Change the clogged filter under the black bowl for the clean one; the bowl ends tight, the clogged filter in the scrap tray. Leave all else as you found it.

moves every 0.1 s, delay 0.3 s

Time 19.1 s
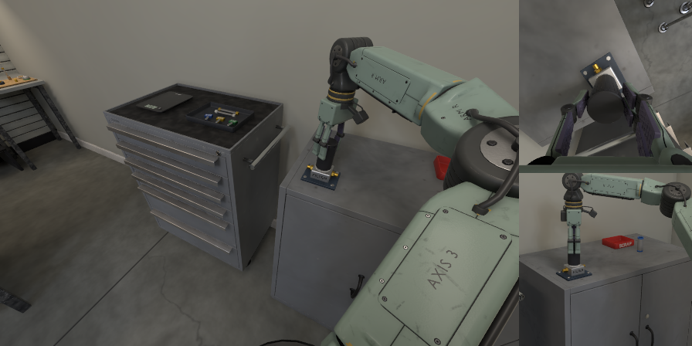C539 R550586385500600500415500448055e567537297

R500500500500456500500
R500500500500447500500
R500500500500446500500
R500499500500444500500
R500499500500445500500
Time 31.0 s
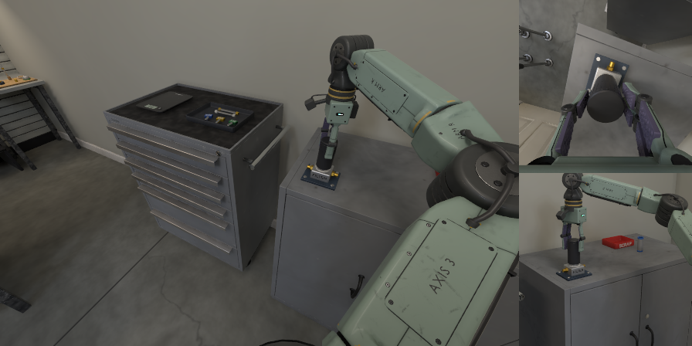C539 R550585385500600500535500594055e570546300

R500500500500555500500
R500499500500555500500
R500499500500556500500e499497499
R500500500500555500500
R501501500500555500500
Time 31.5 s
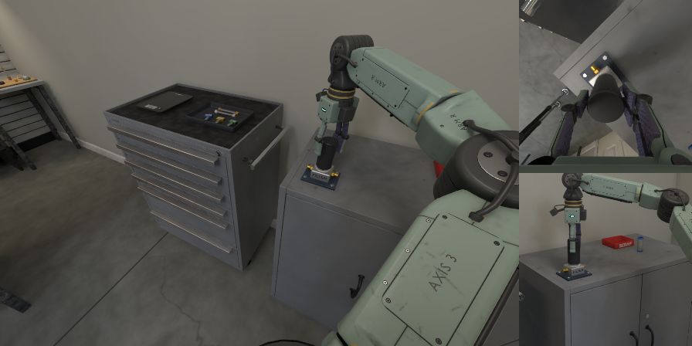C539 R550585385500600500598500518055e569541298

R501500500500555500500e501502500
R500499500500554500500
R500501500500555500500e500500500
R499500500500555500500e501502501
R499500500500555500500
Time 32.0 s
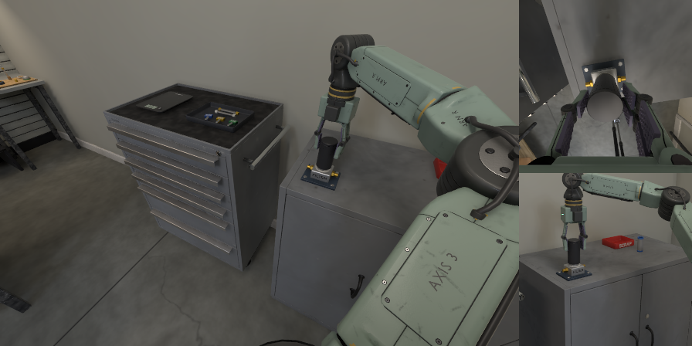C539 R550585385500600500566500425055e569541298

R500500500500554500500e501501500
R500499500500556500500e501503501
R501500500499554500500
R500500500499556500500
R500500500500552500500
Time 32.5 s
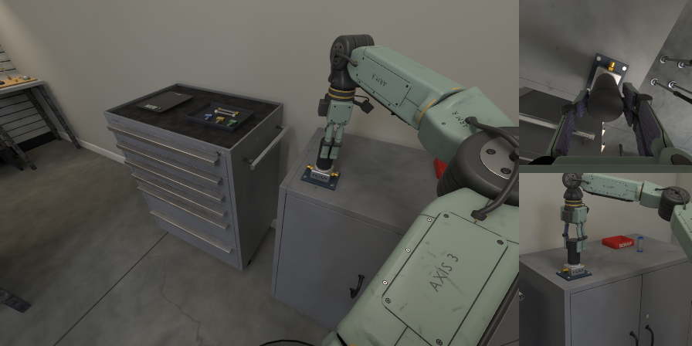C539 R550585385500600500469500405055e569541298

R500500500500533500500
R500500500500511500500
hold
hold
R501500500500498500484
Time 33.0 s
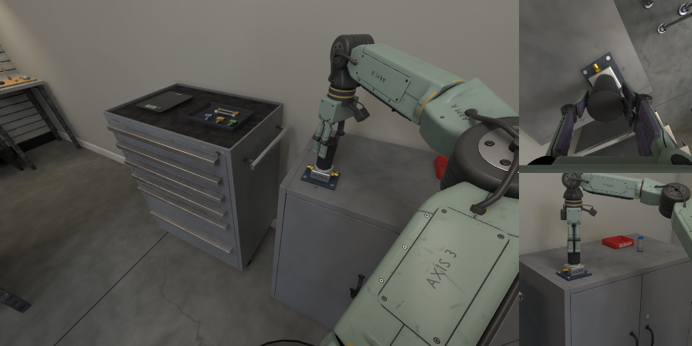C539 R550585385500600500415500448055e567538297

R501500500500493500500
R500500500500477500500
R500500499500460500500
R500500499500452500500
R500499499500451500500
R500499499500450500500
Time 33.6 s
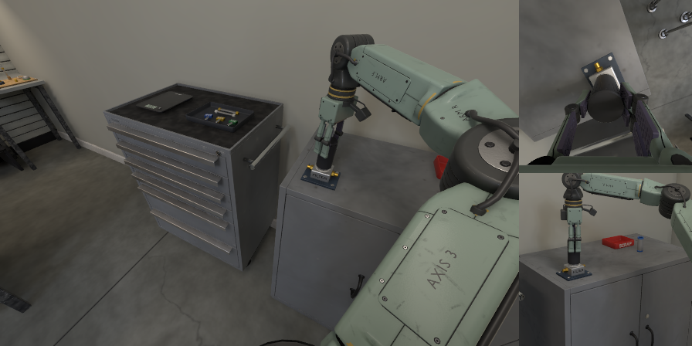C539 R550585385500600500429500429047e568540298

R500499499500451500500
R500498499500451500500
R500498499500451500500
R500498499500451500500
R500498499500451500500
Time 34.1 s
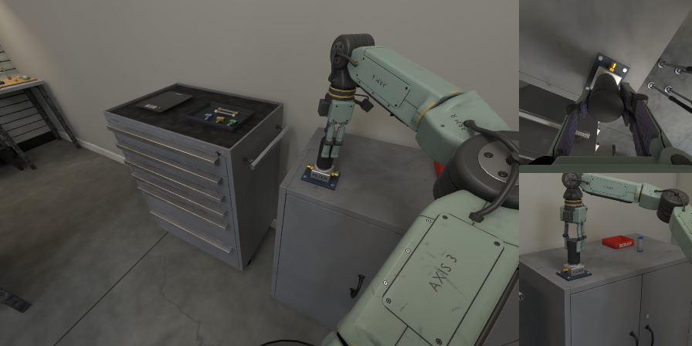C539 R550585385500600500514500401047e570544299

R500498499500451500500
R501498499500452500500
R501498499500457500500
R501497499500464500500
R500497499500472500500
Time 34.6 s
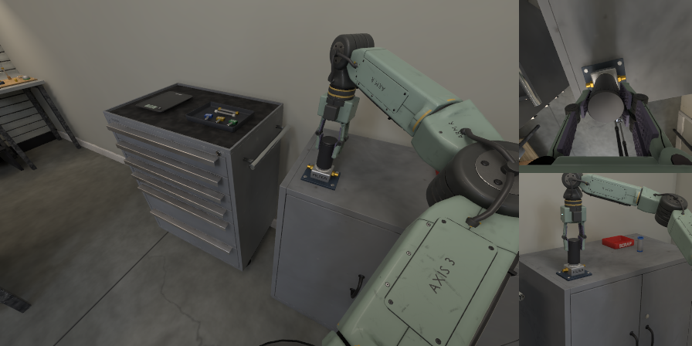C539 R550585385500600500587500451047e571548300

R500497499500480500500
R501497499500488500500
hold
R500499500
hold
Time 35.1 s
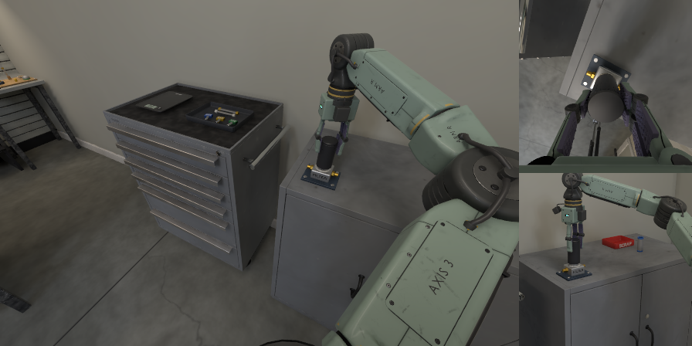C539 R550584385500600500600500504047e571549301

R499498500
R500494500
R500489500
R500481500500502501500
R500472500500505500500
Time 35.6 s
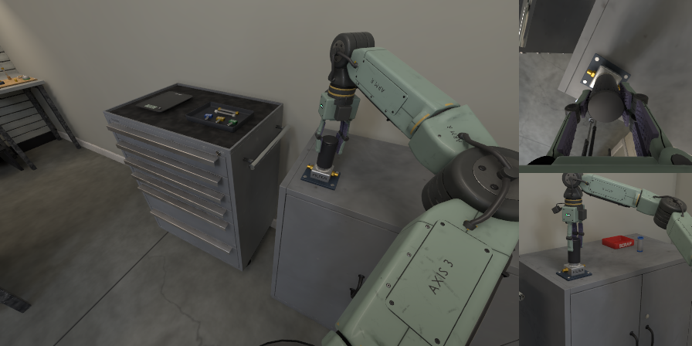C539 R550584385500600500600500506047e571549301

R500464500500507500500
R502460499500508500500
R514468492500510500500
R529479484500511499500
R543489477500512500500
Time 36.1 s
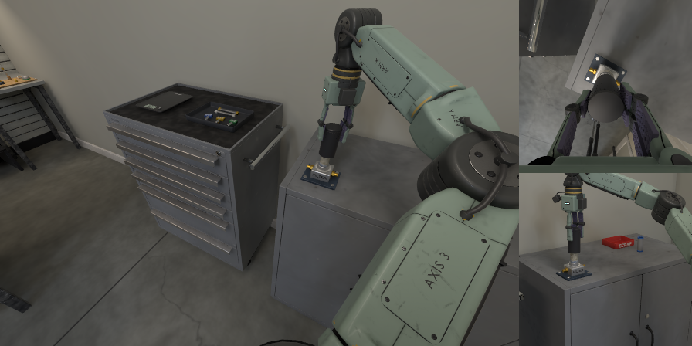C539 R550570385499600500600501498047e565541303

R549497474500512500500
R550504473500512500500e523505473
R549510474500512500500e523509473
R541524478500514500500
R531539483499515500500
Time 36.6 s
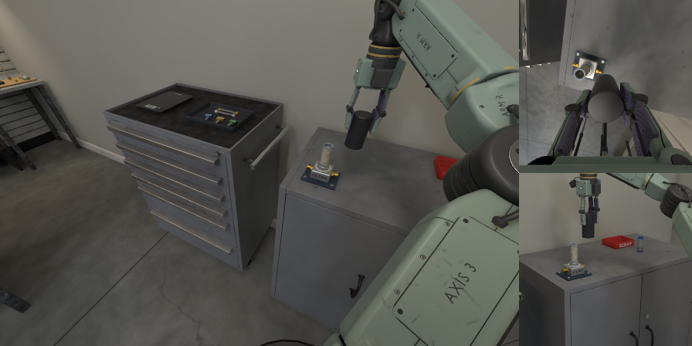C539 R570562374500600500597500477047e573539291

R517549491499514500500
R507552496500512500500
R501544499500509500500
R500535500500507500500
R500524500500505500500
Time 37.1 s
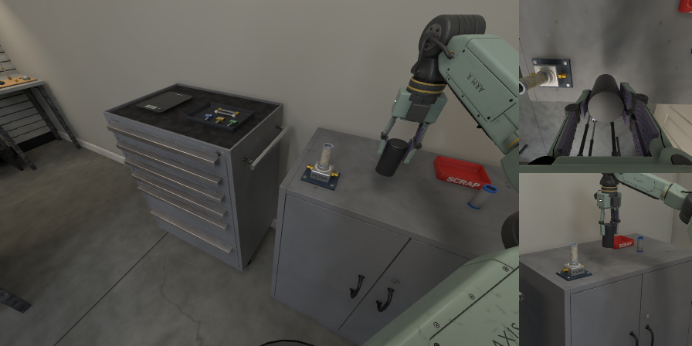C539 R587582366500600500588500452047e584550279

R500515500
R500509500500501500500
R500505500
R500502500
hold
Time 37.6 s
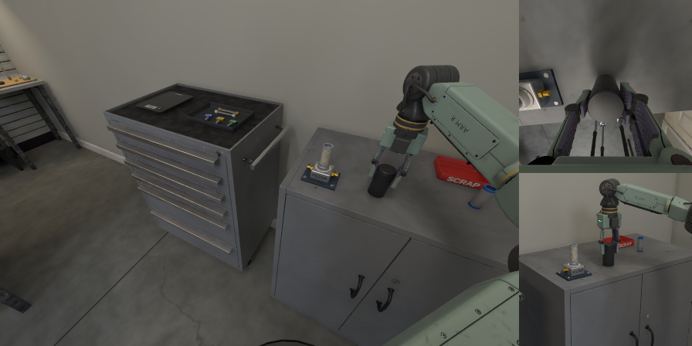C539 R587597365500600500583500444047e587556277

hold
R500501500500500500513
hold
hold
hold
hold
